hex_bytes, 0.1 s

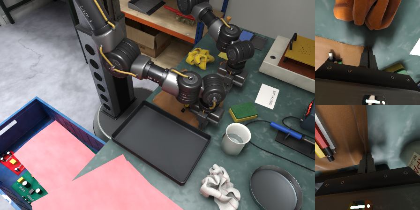R 174 727 464, 1 100 0, 82 -1 -57, 2. L 301 727 645, 0 100 0, 82 0 -57, 2. Base. Camera 741, 0 79 61, 100 0 0

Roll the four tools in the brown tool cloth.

8008008008077F8800F8E800800800800800800FDC800800800
